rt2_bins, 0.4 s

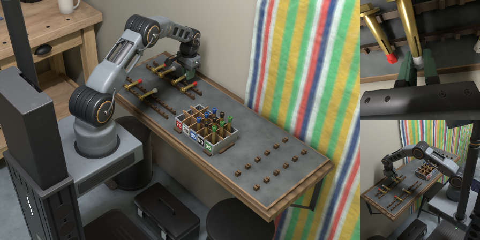R 619 135 52, 0 0 -100, 2 100 0, 15. Base. Camera -535 -1077 1216, 51 56 -65, 74 -67 1

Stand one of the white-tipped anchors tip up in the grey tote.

0 82 129 159 128 128 128 216 128 128 128
